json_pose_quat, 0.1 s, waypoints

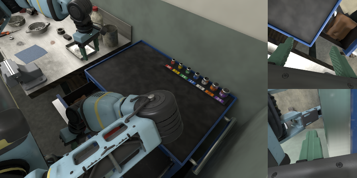R 159 -54 100, -41 -1 -91, 91 -1 -41, 0. L 453 191 296, 0 1 -100, -96 -28 0, 73. Base. Camera 188 -381 761, 44 45 -78, 73 -69 1
{"right": {"position": [0.159, -0.054, 0.100], "rotation": [0.145, -0.693, -0.690, 0.151], "gripper": 0.000}, "left": {"position": [0.453, 0.191, 0.296], "rotation": [0.003, -0.800, 0.600, 0.003], "gripper": 0.073}, "base": [0.000, 0.000, 0.000]}

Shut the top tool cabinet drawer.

{"right": {"position": [0.179, -0.054, 0.096], "rotation": [0.145, -0.693, -0.689, 0.151]}, "left": {"position": [0.453, 0.191, 0.295]}}
